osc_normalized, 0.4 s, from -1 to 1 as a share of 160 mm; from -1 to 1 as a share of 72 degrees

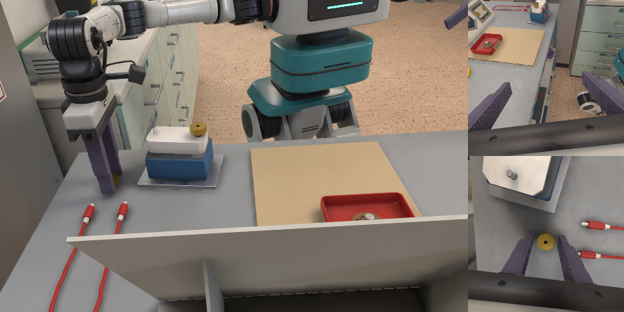R 412 -636 20, 0 0 -100, 95 -31 0, 44. L 451 110 188, -9 -82 -56, -100 4 9, 128. Camera 1065 -589 449, -80 24 -55, 32 95 -6

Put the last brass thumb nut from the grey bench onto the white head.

[0.000, 0.001, -0.003, 0.000, 0.003, 0.000, 0.70, 0.000, 0.000, 0.000, 0.000, 0.000, 0.000, -1.00]
